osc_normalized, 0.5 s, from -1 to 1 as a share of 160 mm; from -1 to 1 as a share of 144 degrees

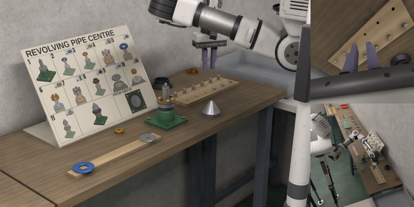R 666 -184 975, 0 1 -100, 51 86 1, 18. Base. Camera -402 1193 1524, 65 -67 -37, -72 -69 -2

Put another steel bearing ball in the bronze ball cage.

[0.053, -0.229, -0.297, 0.000, 0.000, 0.000, 0.68, 0.000, 0.000, 0.000]
